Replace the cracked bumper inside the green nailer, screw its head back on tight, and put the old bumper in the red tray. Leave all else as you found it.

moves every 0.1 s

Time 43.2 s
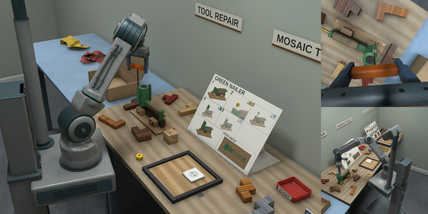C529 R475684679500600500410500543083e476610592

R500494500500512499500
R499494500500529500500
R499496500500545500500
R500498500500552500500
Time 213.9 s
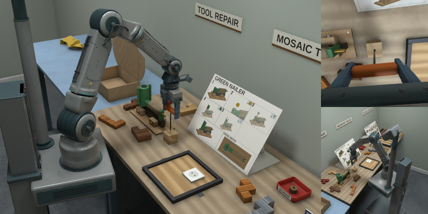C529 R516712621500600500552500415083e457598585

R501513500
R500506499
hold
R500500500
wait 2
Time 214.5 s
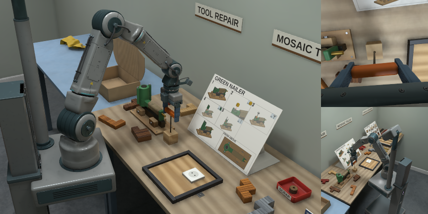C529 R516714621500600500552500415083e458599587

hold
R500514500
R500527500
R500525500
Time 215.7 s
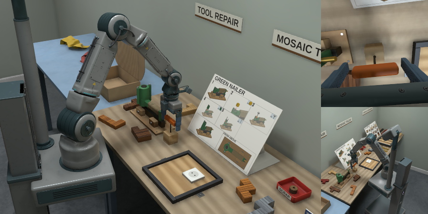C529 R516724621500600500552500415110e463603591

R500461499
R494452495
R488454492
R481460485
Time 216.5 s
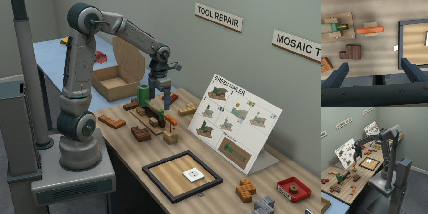C529 R503692610501600500552500415110e442589566

hold
hold
hold
hold
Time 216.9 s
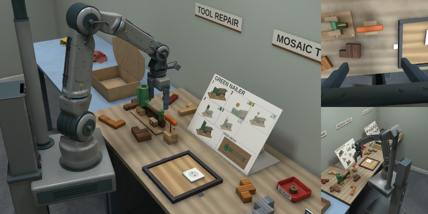C529 R502692610500600500552500415110e441588565

R500500500
hold
hold
hold
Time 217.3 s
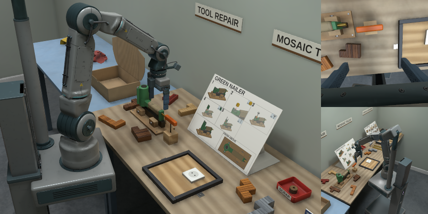C529 R502692610500600500552500415110e441588565

hold
hold
hold
hold
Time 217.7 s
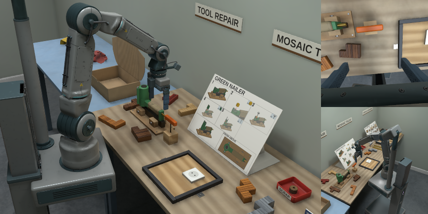C529 R502692610500600500552500415110e441588565

done
